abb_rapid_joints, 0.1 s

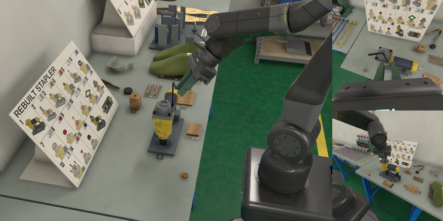R joints 22 0 112 36 46 -65, 398 -94 1021, 57 23 -79, 37 -93 0, 17. Torso joints 403. Base. Camera 261 821 1673, 15 -77 -62, -98 -20 1
MoveAbsJ [22.3,-0.2,111.8,36.3,45.6,-64.8], vmax, fine, tool0;
g_MoveTo 17.1;
Set_torso [403.2];
Set_base [0.0,0.0,0.0];

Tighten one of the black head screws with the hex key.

MoveAbsJ [18.4,-5.0,112.3,25.6,45.2,-46.6], vmax, fine, tool0;
g_MoveTo 34.1;
